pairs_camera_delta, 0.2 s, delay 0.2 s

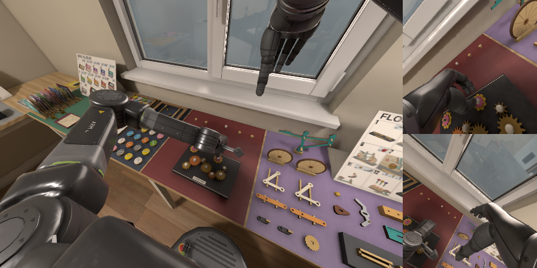R 142 -129 305, 3 68 74, 40 -68 61, 96, tips 15 -12 123, 21 106 124, 4 106 125, -13 107 122, -28 104 102. L 84 86 619, 3 67 74, -46 66 -59, 15, tips 15 -32 124, 24 -62 126, 7 -61 125, -10 -41 66, -22 -39 59. Camera 574, -3 -67 -74

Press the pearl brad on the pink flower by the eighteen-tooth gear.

R: position x=-1 y=+1 z=-2 rotation rx=+0.1 ry=+0.0 rz=+0.0 | L: position x=-6 y=+16 z=-2 rotation rx=+0.3 ry=+0.0 rz=+0.0 grip=-1 thumb thumb_x=+0 thumb_y=+0 thumb_z=+1 index index_x=+0 index_y=+0 index_z=+0 ring ring_x=+0 ring_y=+0 ring_z=-1 little little_x=+0 little_y=+0 little_z=+0
